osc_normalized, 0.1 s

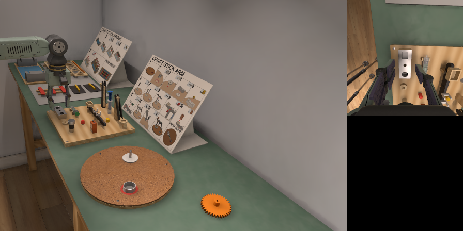R 641 292 49, 0 0 -100, 96 -26 0, 50. Base. Camera 82 -665 560, 74 51 -44, 61 -78 13

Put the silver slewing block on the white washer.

[0.000, 0.003, -0.021, -0.001, -0.007, 0.000, 0.16, 0.000, 0.000, 0.000]
